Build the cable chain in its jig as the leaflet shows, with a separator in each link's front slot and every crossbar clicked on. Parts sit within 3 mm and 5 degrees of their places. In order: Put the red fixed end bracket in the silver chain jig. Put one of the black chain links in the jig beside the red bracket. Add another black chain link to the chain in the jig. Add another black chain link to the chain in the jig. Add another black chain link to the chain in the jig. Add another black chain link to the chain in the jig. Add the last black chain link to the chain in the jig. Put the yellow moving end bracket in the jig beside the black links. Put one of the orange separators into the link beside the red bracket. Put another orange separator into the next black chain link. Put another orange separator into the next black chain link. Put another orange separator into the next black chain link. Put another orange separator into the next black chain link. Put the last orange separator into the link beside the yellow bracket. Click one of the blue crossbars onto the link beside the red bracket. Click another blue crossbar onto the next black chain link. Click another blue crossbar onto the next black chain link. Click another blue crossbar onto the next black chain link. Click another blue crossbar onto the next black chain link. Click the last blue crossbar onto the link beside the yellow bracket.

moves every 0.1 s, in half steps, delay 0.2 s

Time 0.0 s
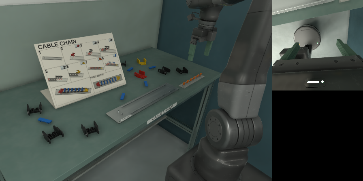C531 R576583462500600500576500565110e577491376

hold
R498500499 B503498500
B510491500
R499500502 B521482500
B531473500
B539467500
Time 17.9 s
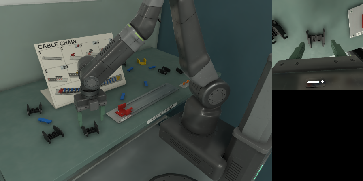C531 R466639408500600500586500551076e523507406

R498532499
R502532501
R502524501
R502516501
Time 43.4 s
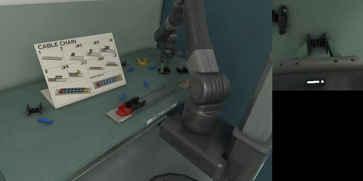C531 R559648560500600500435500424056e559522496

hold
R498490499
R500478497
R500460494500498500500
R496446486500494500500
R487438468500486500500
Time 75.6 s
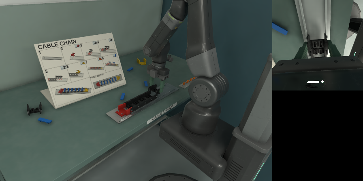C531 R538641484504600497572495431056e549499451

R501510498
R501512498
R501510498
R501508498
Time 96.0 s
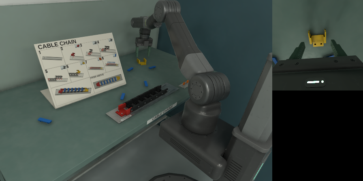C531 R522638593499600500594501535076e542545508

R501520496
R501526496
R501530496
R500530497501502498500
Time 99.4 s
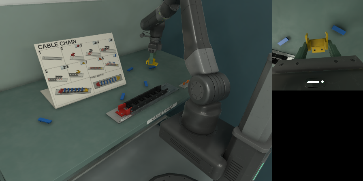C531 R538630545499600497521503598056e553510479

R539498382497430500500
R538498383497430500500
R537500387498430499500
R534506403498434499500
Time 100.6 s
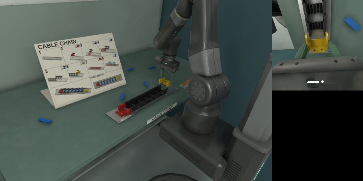C531 R553638501504600497428505569056e558499458

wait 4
R501500498
hold
hold
hold
R501502498
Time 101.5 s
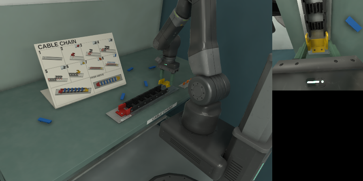C531 R553639501504600497428505569056e558499459

R501506498
R501508498
R503506497
hold
R503502497
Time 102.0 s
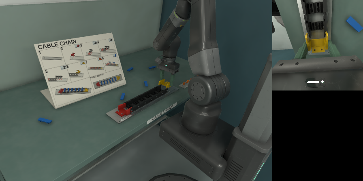C531 R554640501504600497428505569056e557500460

R501504498
R501508498
R501510498
R501510498
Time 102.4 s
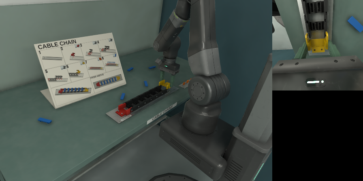C531 R554641501504600497428505569056e557500461

R500510500
R498510499
R500510497
R501508498
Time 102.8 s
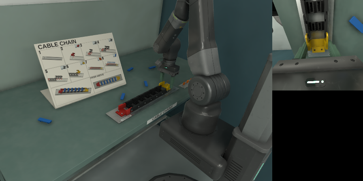C531 R554644501504600497428505569056e555502464

R500506500
R499502502
R497500500
R498502499502500504500
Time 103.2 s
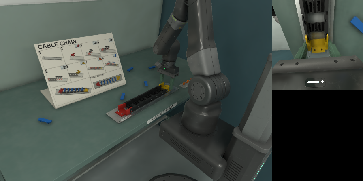C531 R554645501504600497428505569056e554502465

R500504500503502505500
R501506498505502504500
R501508498505500504500
hold
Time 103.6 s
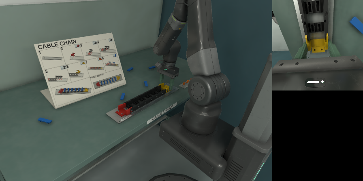C531 R554646501502600498428503570056e555503466

R501502498502500501500
hold
hold
R501502498500500500520
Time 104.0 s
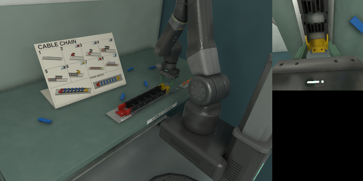C531 R554647501500600500428500569056e555503465

hold
hold
hold
hold
hold
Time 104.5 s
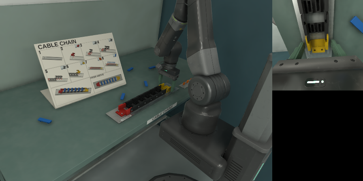C531 R554647501500600500428500569076e555503466

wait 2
R500490497
R501480498
R503464500500502500500
R506452502500508500500
R516452508500524500500
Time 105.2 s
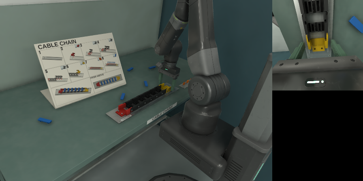C531 R554642501500600500429500570076e557500462

R530464514500542500460
R543478523500564500460
R555490531500580500460
R563498534500592500460
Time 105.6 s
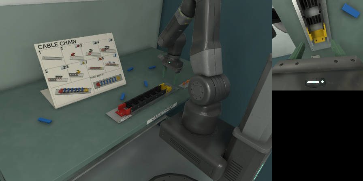C531 R560635504500600500452500588073e564497456

R564500536500596500479
R564504536500596500500
R560508534500594500500
R549510528498584499500
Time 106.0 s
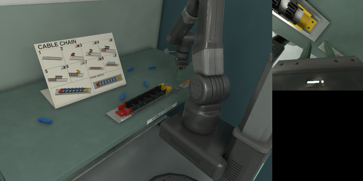C531 R573635512499600500520500598036e569499462

R537510521500568497500
R527508512501546498500
R515506507501528498500
R506502502500514500500
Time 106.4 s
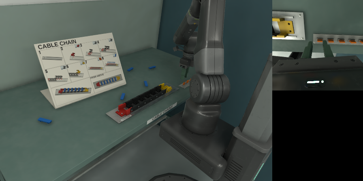C531 R582638517500600500567500574030e573501468

hold
hold
hold
hold
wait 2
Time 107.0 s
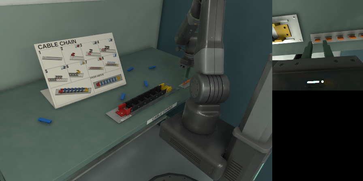C531 R583638518500600500570500572030e573501469

hold
R498504496
R498510496500502500500
R500518497
R501524498
R500528497
R498528499
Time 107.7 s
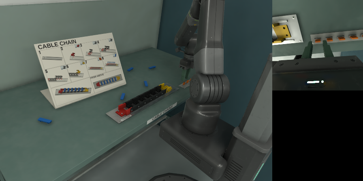C531 R583641517500600500570500571030e573503472

R498522499
R500514500
R500506497
hold
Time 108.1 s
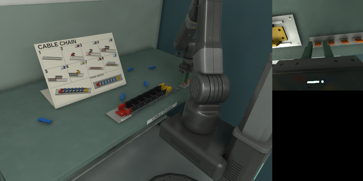C531 R583646517500600500570501571030e572506477

hold
R500498500501500498470
hold
R500500497
